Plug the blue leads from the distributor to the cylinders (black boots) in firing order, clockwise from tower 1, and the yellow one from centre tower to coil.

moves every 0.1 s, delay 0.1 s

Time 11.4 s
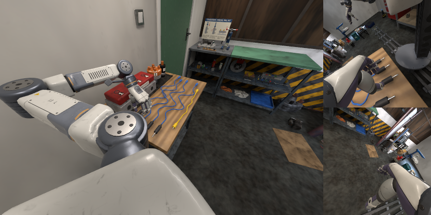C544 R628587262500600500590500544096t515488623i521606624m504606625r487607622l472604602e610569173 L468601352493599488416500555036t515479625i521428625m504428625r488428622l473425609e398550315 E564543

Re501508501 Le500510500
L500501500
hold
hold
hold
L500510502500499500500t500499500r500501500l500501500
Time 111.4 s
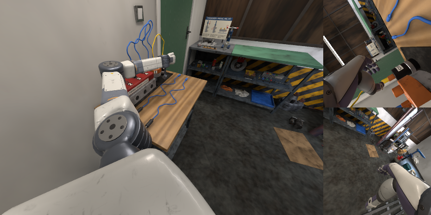C544 R628585262500600500590500544096t515488623i521606624m504606625r487607622l472604602e610568174 L506578465467524591406494467036t515479624i521428625m504428625r487427621l472425609e437556358 E564543

L506508446497514496500
L504510446495514497500
L502511445493514498500
L501512446490513500500
L499512448488512503500e477493479
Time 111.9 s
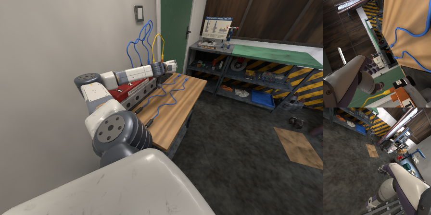C544 R628585262500600500590500544096t515488623i521606624m504606625r487607622l472604602e610568174 L509583437491533594400498492036t515479624i521428625m504428625r487427621l472425609e419561345 E564543

L498514452486511505500e479487481
L496515456485510507500e484482485
L495514463484509508500e489480490
Re500500500 L494513469484507509500e494484494
L494512475485506508500
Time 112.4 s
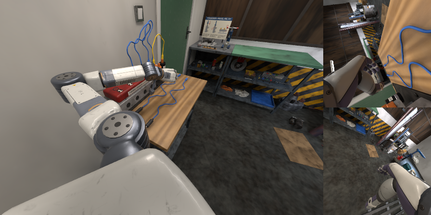C544 R628585262500600500590500544096t515488623i521606624m504606625r487607622l472604602e610568174 L508590413503555584401488511036t515479624i521428625m504428625r488427621l472425609e412553338 E564543

L495511477486505508500
L494510477486505508500
L493510475486505509500
L491510473484505509500
L490510471483504508500
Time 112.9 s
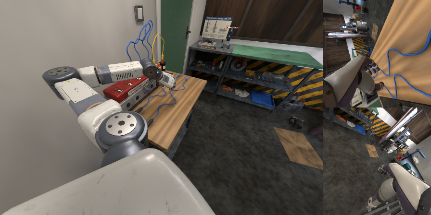C544 R628585262500600500590500544096t515488623i521606624m504606625r487607622l472604602e610568174 L504596399500574567406477525036t515479624i521428625m504428625r488427621l472425609e411549337 E564543

L488508469482504507500
L487507467482504507500e496501496
L486505465482504506500e496501495
L485504464481504505500e494501493
L483502463481503504500
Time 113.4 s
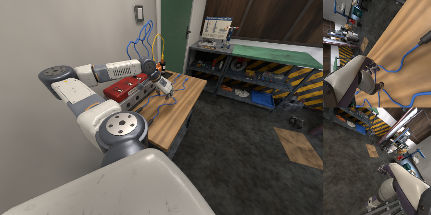C544 R628585262500600500590500544096t515488623i521606624m504606625r487607622l472604602e610568174 L498601381494592540411477540036t515479624i521428625m504428625r488427621l472425609e409549334 E564543

L481500461481502502500
L480498459480502501500
L479498459480501501500
L480498460481501500500
L481498463482501500500
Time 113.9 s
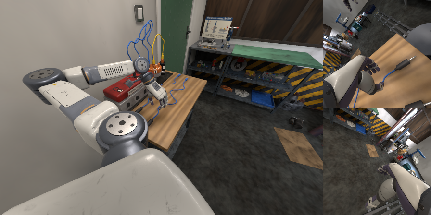C544 R628585262500600500590500544096t515488623i521606624m504606625r487607622l472604602e610568174 L487600358493600507414490550036t515479624i521428625m504428625r488427621l472425609e403548325 E564543

L485498471486501500500e491503485
L490499480490500501500
L495500490494500500500
hold
L500500500
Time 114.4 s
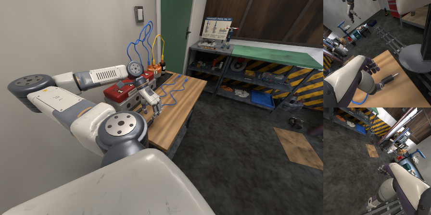C544 R628586262500600500590500544096t515488623i521606624m504606625r487607622l472604602e610569173 L482601346493599488415501552036t515479624i521428625m504428625r488427621l472425609e401550321 E564543

hold
L500501500t500501500i500499500m500499500r500501500l500501500
L500509501500499501500t500494500i500503500m500501500
L499519501t500498500i500501500
L499524502t500492499i500504500m500502500
L499525502501499500500t500502500i500499500
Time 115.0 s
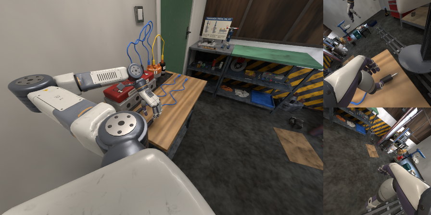C544 R628586262500600500590500544096t515488623i521606624m504606625r487607622l472604602e610569173 L481606346492599487414500551032t515476624i521430625m504428625r488428621l472426609e401550321 E564543

L500521501i500499500
L500516499t500504501
L500514499
L499513499
L499508499
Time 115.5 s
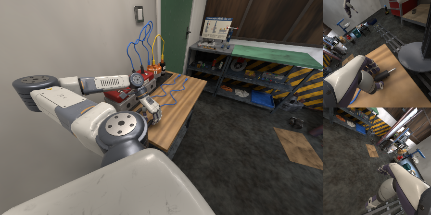C544 R628586262500600500590500544096t515488623i521606624m504606625r487607622l472604602e610569173 L481616347492599488414499550034t515478624i521429625m504429625r488428621l472426609e402551322 E564543

hold
hold
Lt500495500i500504500m500503501r500505500l500505500
hold
Lt500495500i500504500m500504501r500505500l500505500
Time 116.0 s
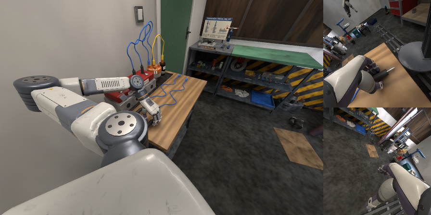C544 R628586262500600500590500544096t515488623i521606624m504606625r487607622l472604602e610569174 L481617346493599488414500550028t515474624i521432625m504431625r488432621l472430609e401551322 E564543

Lt500495500i500504500m500504500r500505500l500505500
Lt500496500i500504500m500504500r500505500l500505500
Lt500496500i500504500m500504500r500505500l500505500
Lt500496500i500504500m500504500r500505500l500505500
Lt499500500i500499500m500504501r500505500l500505500
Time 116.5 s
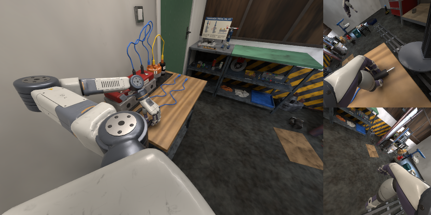C544 R628586262500600500590500544096t515488623i521606624m504606625r487607622l472604602e610569174 L481617346493599488414500550018t515470625i521436626m504436625r488440621l472437609e401551322 E564543

Lt501488496i500505498m500501499r500501500l500502500
Lt502476491i499511496m500504498
Lt503468486i499517494m500507497
Lt503471487m500508497
Li500518494
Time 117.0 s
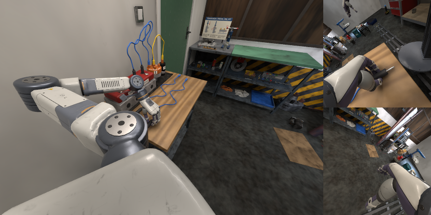C544 R628586262500600500590500544096t515488623i521606624m504606625r487607622l472604602e610569174 L481617346493599488414500550015t515466623i520436625m504436625r487440622l472439609e402551322 E564543

Lm500509497r500501500
Lt503473488
L500499501
L500489502
L501478502r501505498e498501497
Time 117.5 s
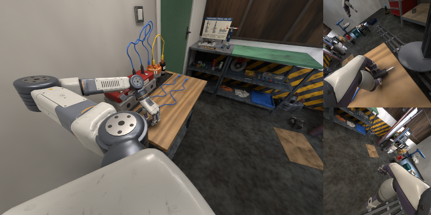C544 R628586262500600500590500544096t515488623i521606624m504606625r487607622l472604602e610569173 L481615347492599488414499550015t515466623i522436625m504436625r487440622l472439609e401550322 E564543

L500470503500499501500
L499466505501498502500
L496464510502495505500t502473489i499517494m500508497r500503499l500501500
L493462515504492508500t501479492i499514496m500506498r500502499
L489460519505489510500t502477492m500507498
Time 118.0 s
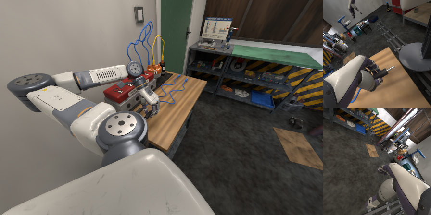C544 R628587262500600500590500544096t515488623i521606624m504606625r487607622l472604602e610569173 L479598351487599491411492544015t516466624i522436625m504436625r488442621l472440609e401548321 E564543

L487459522506487511500t502474490i498516495r500503499
L486459523507486512500t503471488i499518494m501509497
L486459524507486513500t503470486i499520493m501510496
L487459524506486513500t503470486l501501500
L487460524507486512500
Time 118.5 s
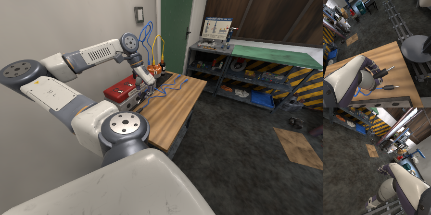C544 R628587262500600500590500544096t515488623i521606624m504606625r487607622l472604602e610569173 L471576363467594496407469519015t516465624i521436626m505436625r487442621l472440609e404538323 E564543

L487462523508487512500
L487465522509487512500
L488470520510488511500
L488475519511488510500
L488480517512488510500
